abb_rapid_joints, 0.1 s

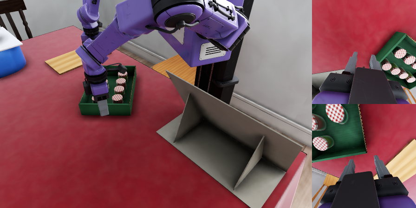R joints 144 24 7 123 -42 -36 -22, 413 -262 99, 0 1 -100, 93 -36 0, 60. L joints 127 28 38 112 -50 -60 77, 452 147 121, 0 0 -100, 0 -100 0, 40. Torso joints 741. Base. Camera 481 763 649, -26 -71 -66, -94 35 0
T_ROB_R: MoveAbsJ [143.6,24.5,7.3,122.9,-42.3,-35.6,-21.5], vmax, fine, tool0;
T_ROB_R: g_MoveTo 60.0;
T_ROB_L: MoveAbsJ [127.1,28.0,37.7,112.3,-50.0,-60.1,76.6], vmax, fine, tool0;
T_ROB_L: g_MoveTo 40.0;
Set_torso [740.7];
Set_base [0.0,0.0,0.0];

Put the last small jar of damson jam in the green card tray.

T_ROB_R: MoveAbsJ [147.3,33.2,-0.9,121.0,-44.5,-39.1,-29.6], vmax, fine, tool0;
T_ROB_L: MoveAbsJ [127.1,28.0,37.7,112.3,-49.9,-60.1,76.6], vmax, fine, tool0;
